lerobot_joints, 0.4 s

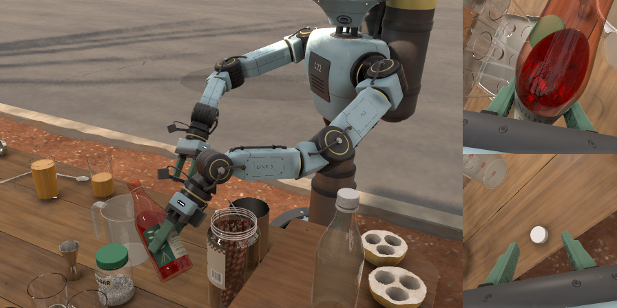R joints 74 5 -91 67 -120 45 -127, 584 104 72, 45 45 -77, 38 -88 -29, 65. L joints 64 34 -37 44 34 -56 143, 711 487 134, 65 23 -72, -39 -72 -58, 62. Torso joints 192. Camera 813 1308 758, -27 -86 -44, -95 30 1
{"right_j1.pos": 74.3, "right_j2.pos": 5.2, "right_j3.pos": -90.8, "right_j4.pos": 67.2, "right_j5.pos": -120.0, "right_j6.pos": 45.2, "right_j7.pos": -127.2, "right_grip.pos": 59, "left_j1.pos": 63.5, "left_j2.pos": 33.7, "left_j3.pos": -37.2, "left_j4.pos": 44.1, "left_j5.pos": 34.3, "left_j6.pos": -55.6, "left_j7.pos": 143.2, "left_grip.pos": 56, "t1.pos": 191.7}

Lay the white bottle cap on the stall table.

{"right_j1.pos": 70.4, "right_j2.pos": 6.8, "right_j3.pos": -87.1, "right_j4.pos": 68.7, "right_j5.pos": -124.0, "right_j6.pos": 32.0, "right_j7.pos": -125.8, "right_grip.pos": 72, "left_j1.pos": 63.4, "left_j2.pos": 34.0, "left_j3.pos": -37.2, "left_j4.pos": 45.0, "left_j5.pos": 34.1, "left_j6.pos": -56.0, "left_j7.pos": 143.5, "left_grip.pos": 48, "t1.pos": 191.9}
